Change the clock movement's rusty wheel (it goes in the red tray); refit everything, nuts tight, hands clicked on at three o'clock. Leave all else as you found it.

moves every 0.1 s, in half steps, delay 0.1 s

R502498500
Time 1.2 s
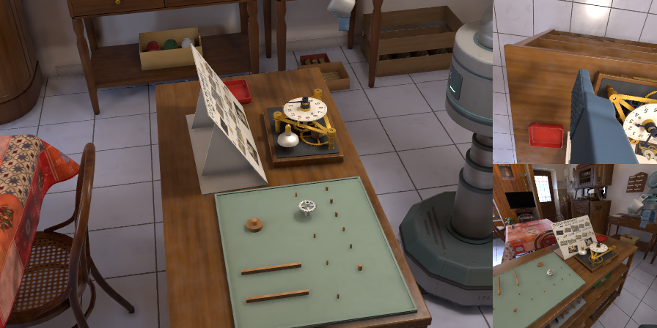C538 R575748744500600500498500400090e648622735

E510508
E535527
E565551
E587569
E588570
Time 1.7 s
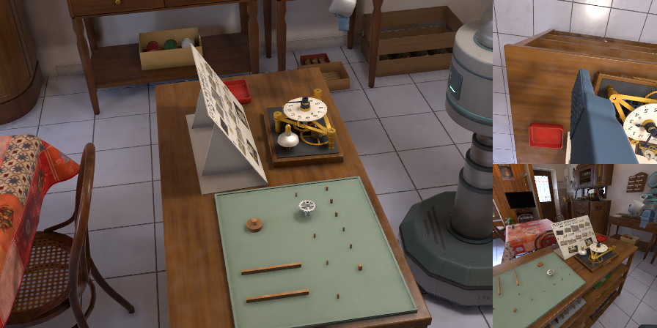C538 R575748744500600500498500400090e648622735

E567553
hold
hold
hold
hold
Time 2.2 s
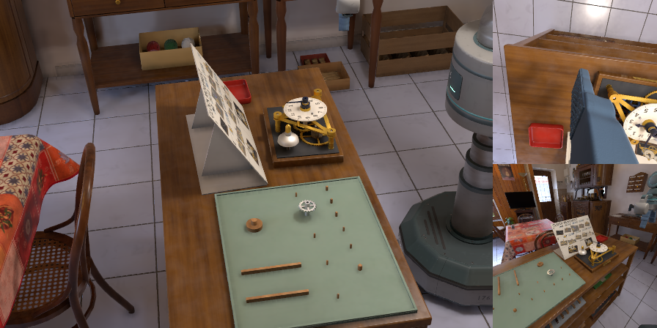C538 R575748744500600500498500400090e648622735

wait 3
R502496498
Re502508500
Re506514500
Re510520498
R502494500e514522498
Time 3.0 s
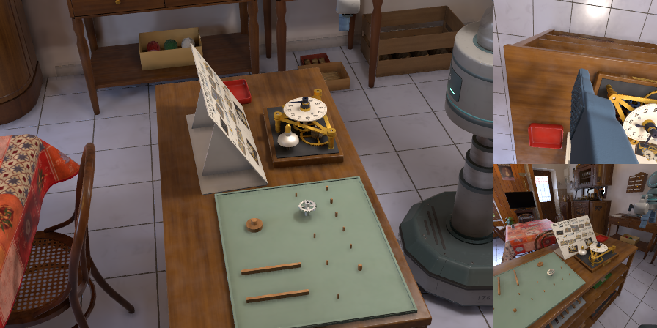C538 R575748744500600500498500400090e650625734

Re516528498
Re516532498
R502498500e516534498
Re514532498
Re512530498
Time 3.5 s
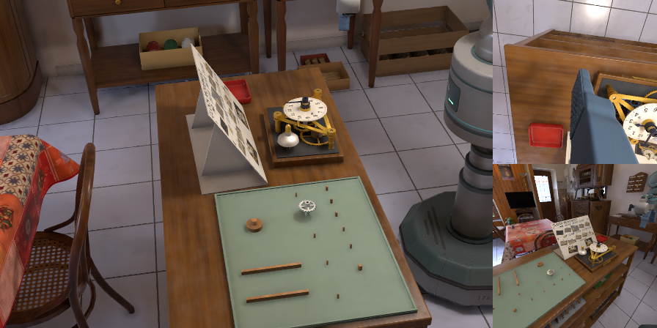C538 R575747744500600500498500400090e655632734

R502498500e510528498
Re508526500
hold
Re500512500
hold
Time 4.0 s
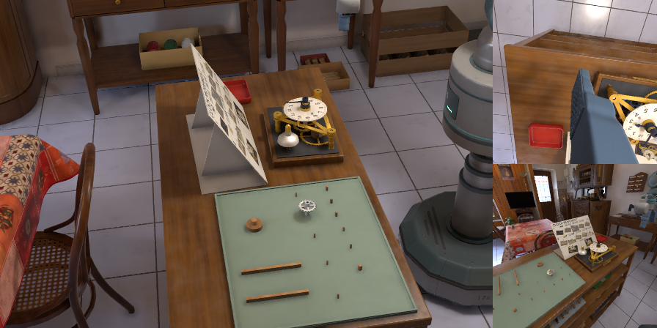C538 R575747744500600500498500400090e658637733

hold
hold
hold
B501501500
B503506500
B507515500
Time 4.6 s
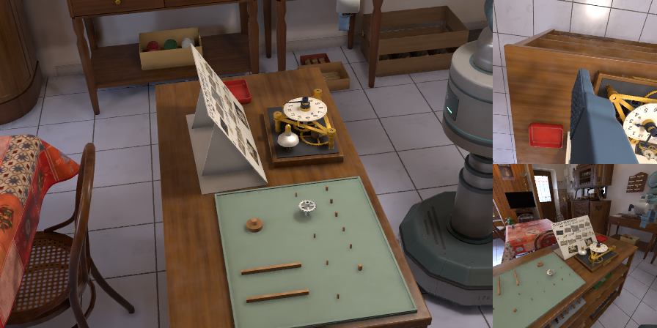C538 R575747744500600500498500400090e657637733

B513525500
B518533500
B521541499
B525548499
R504498498 B528554500
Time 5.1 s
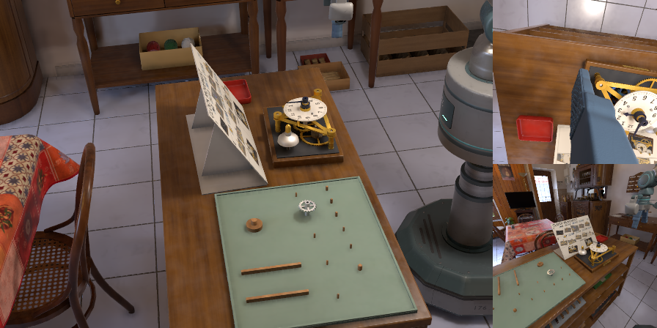C538 R567748730500600500498500400090e650637720

B530558500
B531561499
B532562499
B531561500
B530559500
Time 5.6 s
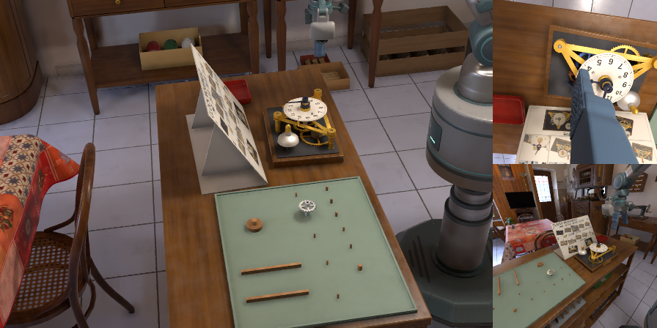C538 R551748700500600500497500400090e634637689

B529556500
B527551499
B523545499
B519537500
B515529500
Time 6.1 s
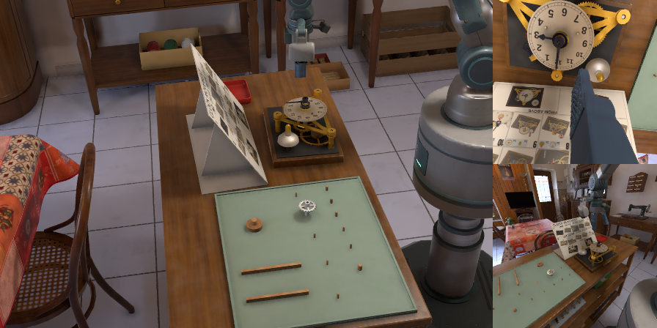C538 R535748672500600500497500400090e618637661

B510520500
B505510500
hold
hold
hold
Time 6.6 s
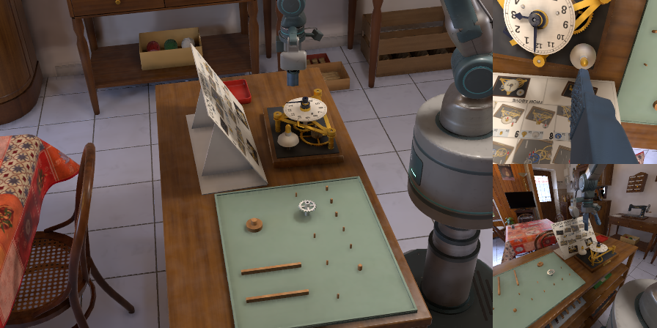C538 R530748663500600500497500400090e613637652

hold
hold
hold
R504498502
R512502514498496500500
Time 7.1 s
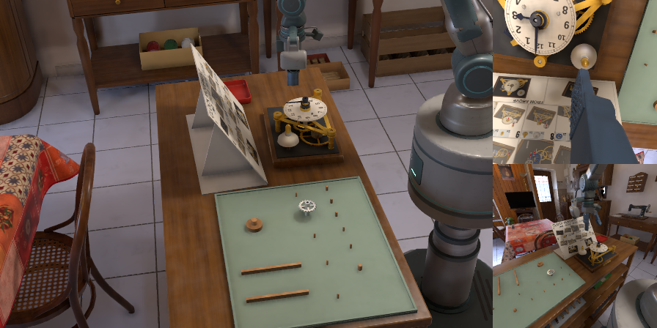C538 R530748663500600500497500400090e613637652

R523508529494494500500
R533516547490490500500
R540522560488488500460
R541528559490488500460
R534532549492490500460
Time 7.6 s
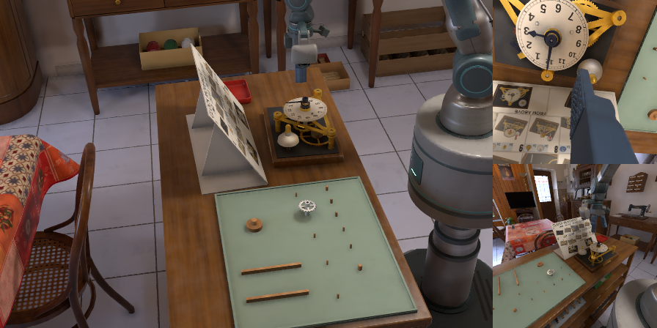C538 R539753676500600492506492401090e615637659

R520534527496494500500
R509532509500498500460
R502518498502500500478
R500504496
R502498498500500500500
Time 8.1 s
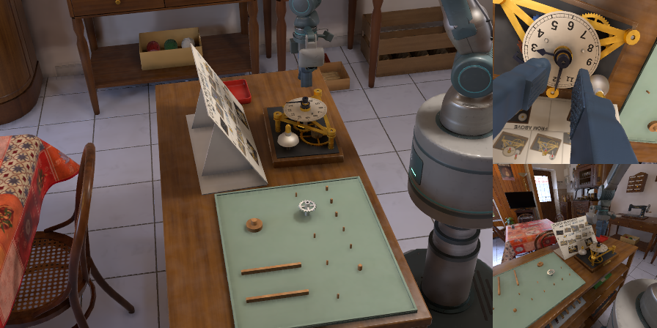C538 R541760679501599490509490401028e613638661

hold
hold
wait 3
R502496496
R504494496
hold
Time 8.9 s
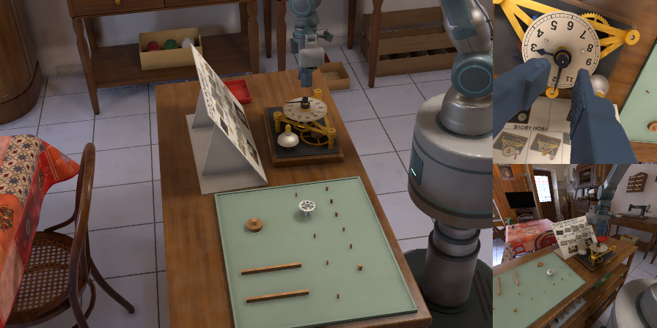C538 R541759679501599490509489401028e613638661

hold
hold
R500516498
R500536498
R500554500
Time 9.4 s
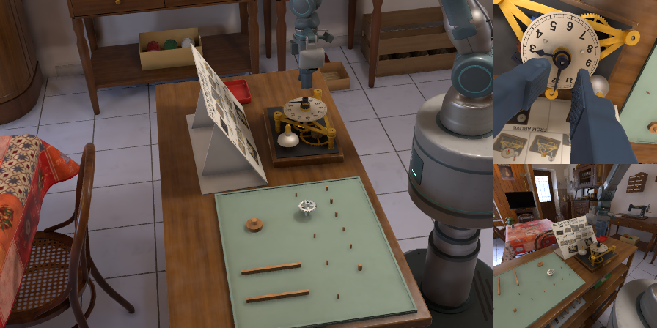C538 R541763679501599489509489401028e611639662

R500560500
R502552500
R502538500
R502518502
R502506502
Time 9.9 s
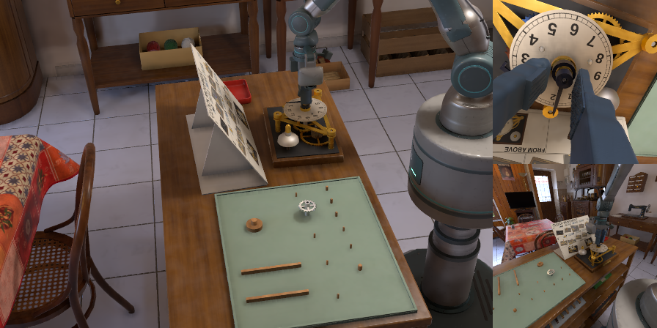C538 R541775680501599489509489401028e604644664

R502498502
hold
R502496498500500500472
hold
hold
hold
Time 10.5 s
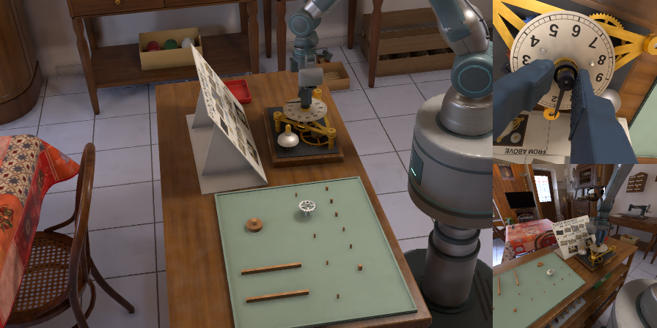C538 R541775680501599489509489401017e604644665

R502498498
hold
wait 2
R502490498
R502480498
R502472498
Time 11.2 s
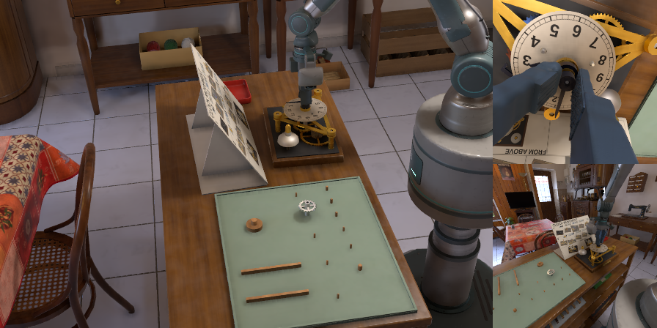C538 R541775680501599489509489401016e604644665

R502468498
hold
R500494498
R500498498
hold
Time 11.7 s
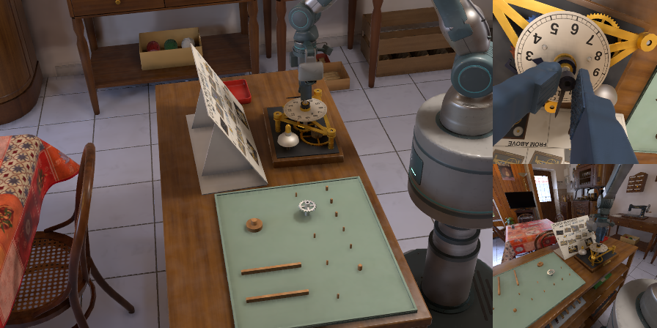C538 R541771680501599489509489401016e606642664

R502496500
R501486506
R500478518
R496494544
R492518570
R490532587
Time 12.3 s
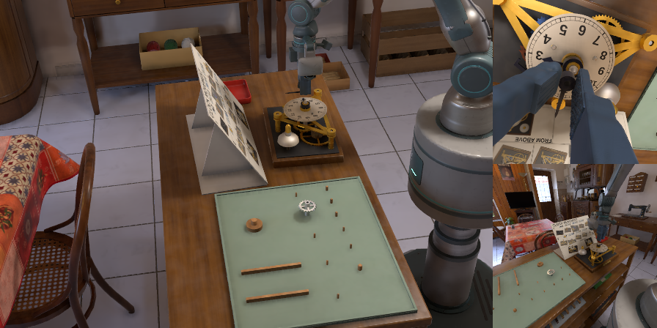C538 R540769684501599489509489401016e607642665

R490534593
R492534596
R490534595
R490534595
R490534595
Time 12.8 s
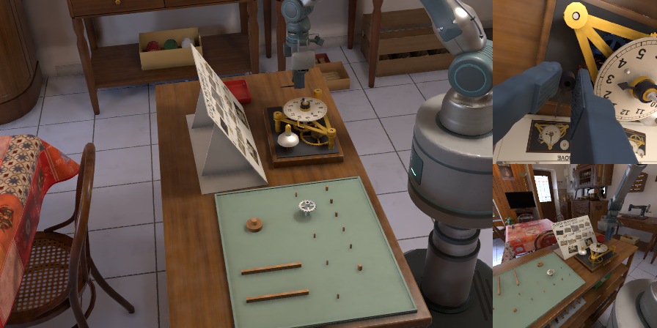C538 R537778709501599488509488401016e598652680

R489536595
R490536593
R490542589
R491550580
R496564550
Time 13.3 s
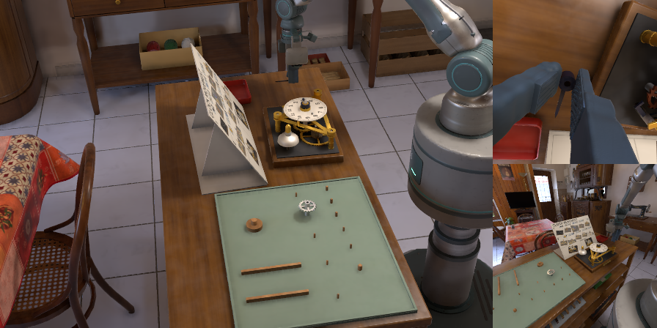C538 R533790737501599488509488401016e591669699

R498570522
R500560502
R500546498
R502532496
R502526498
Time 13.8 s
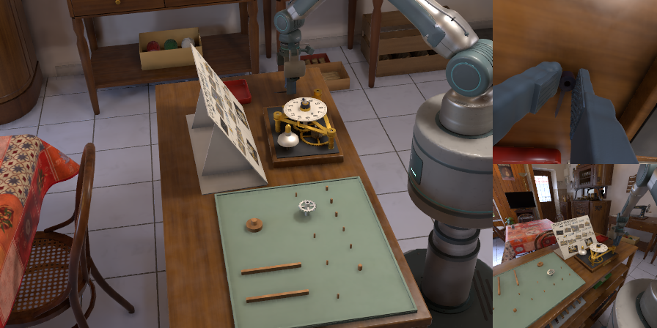C538 R533806742501599489509489401016e586679704

R502512498
hold
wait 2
R500500498500500500512
hold
R502498498
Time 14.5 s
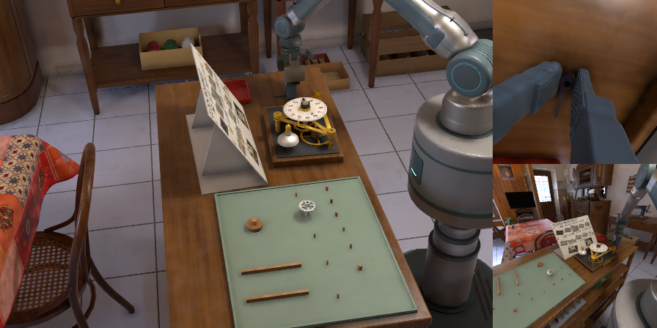C538 R533808742501599489509489401024e586680704

hold
R502496498
R502480496
R503462490502504500500
R503444470502518500500
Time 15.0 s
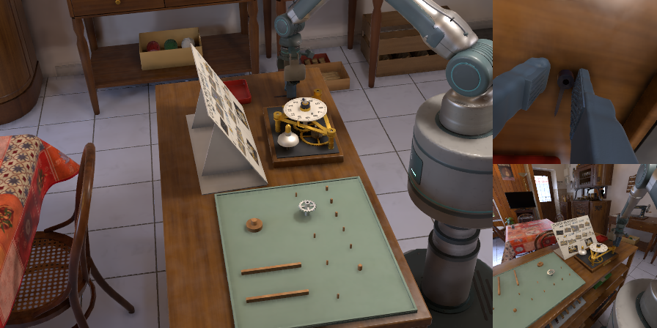C538 R533805742501599490508490401028e587677703

R504438448500534500500
R504434430500550500500
R507436418500560500509
R507436410498566500500
R507436411498566501500
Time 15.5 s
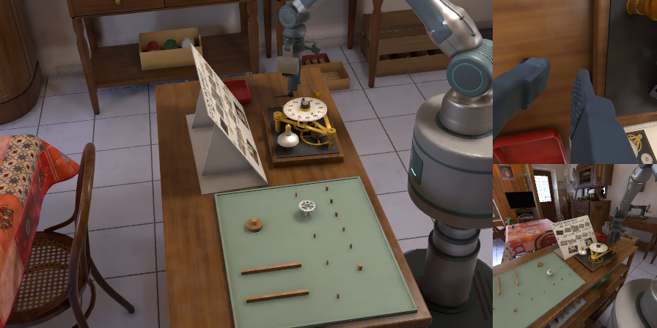C538 R533791726496600491469490406031e592663692

R508436413500566500500
R506436412499566498500
R505436412497568500500
R507436411497568500500
R508436411500566500500
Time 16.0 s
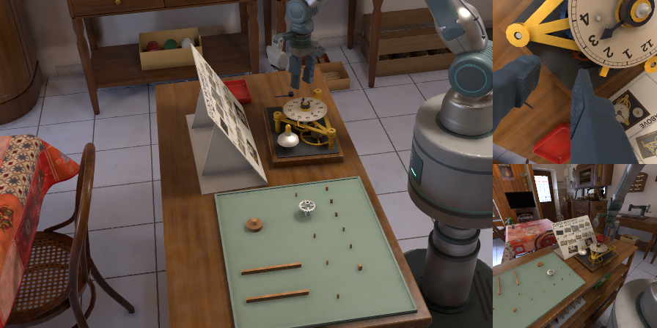C538 R535774703491599494419490442037e602647675

R508438413500564500500
R506450421498560499500
R505468434498550499500
R502498462498530500500
R502522486
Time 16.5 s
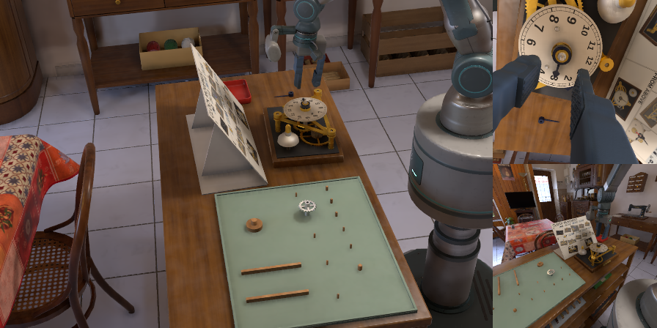C538 R536763682490599500401490491037e613638660

R502522500
hold
hold
hold
R500514498
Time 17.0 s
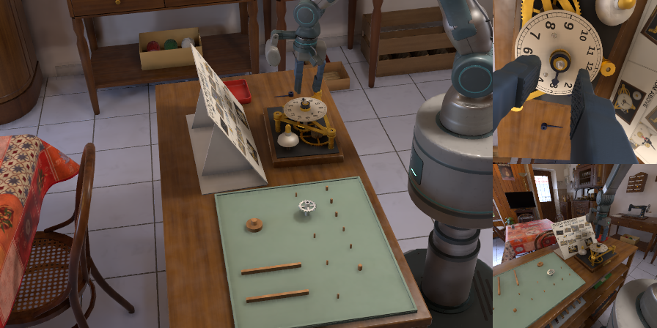C538 R536766682490599499401490491037e611639661

R500530498
R500544498
R502548500
R502544500
R502530500
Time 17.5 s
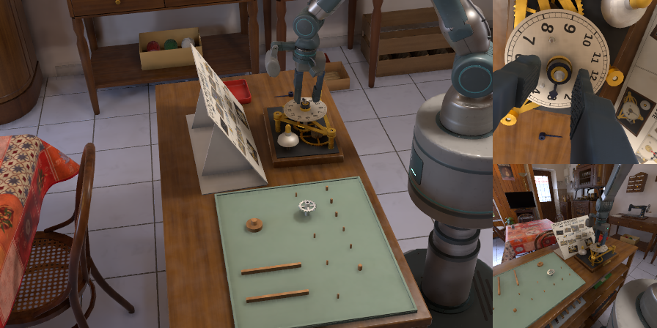C538 R536777682490599499401490491037e604643663

R506516499
hold
R506498499
hold
R502498498500500500463
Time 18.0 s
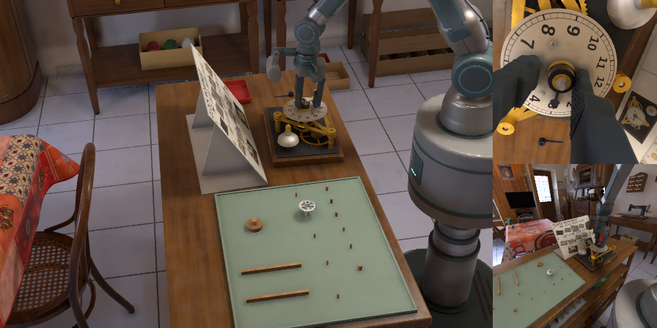C538 R537779682490599499401490491037e603644664

hold
hold
hold
hold
hold
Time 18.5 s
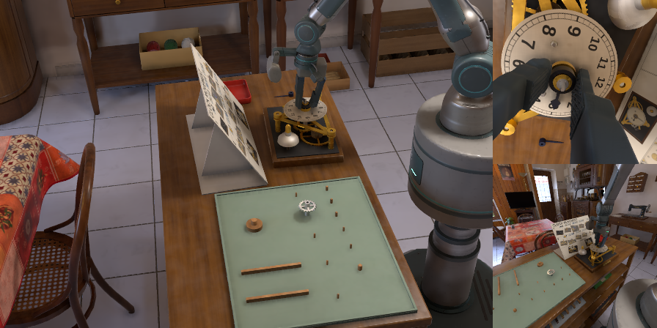C538 R537779682490599499401490491026e603644664

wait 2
R500488498
R500480498
R500470498
R502474498
R502486500
R502494500
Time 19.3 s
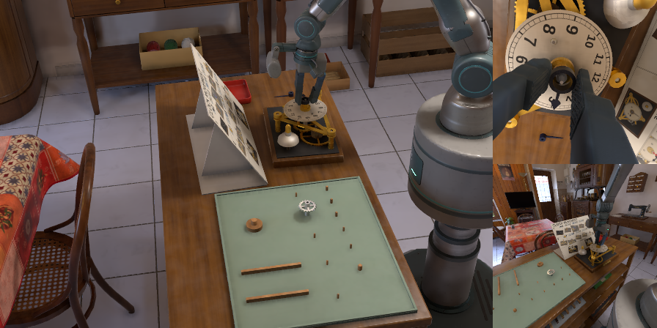C538 R537775682490599499401490491026e606642663

hold
hold
R502476500
R501460508
R499478540
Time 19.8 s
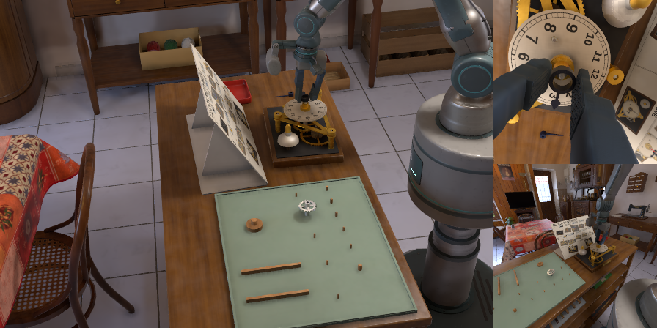C538 R537771683490599499401490491026e609640662

R495514576
R493536598
R493538604
R495538604
R497538606
